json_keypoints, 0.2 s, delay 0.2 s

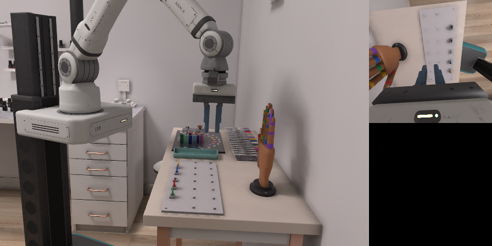R 605 -91 160, 0 0 -100, -93 -36 0, 17. Base. Camera 872 -884 361, -39 89 -22, 91 41 3
{"arm": {"points": [605.3, -91.4, 280.4, 622.2, -84.4, 160.4, 587.3, -97.9, 160.5]}, "base": [0.0, 0.0, 0.000]}

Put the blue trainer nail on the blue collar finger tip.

{"arm": {"points": [522.9, -79.4, 203.8, 539.6, -72.5, 83.7, 504.6, -86.0, 83.9]}}
